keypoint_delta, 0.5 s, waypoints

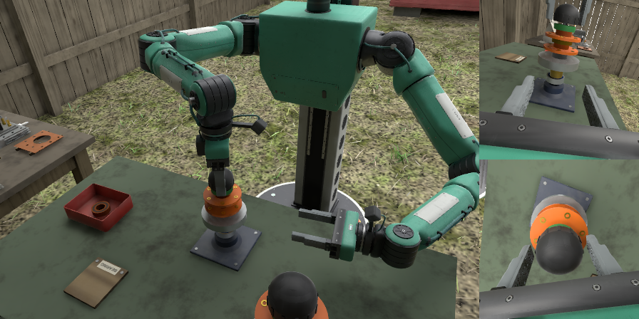R -64 504 653, 0 100 0, 4 0 -100, 72. L 113 592 589, -94 0 33, 33 0 94, 66. Base. Camera 715, -2 57 82, 100 4 0

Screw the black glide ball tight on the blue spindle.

R499501500420500445582500555 L500500500 B500500500
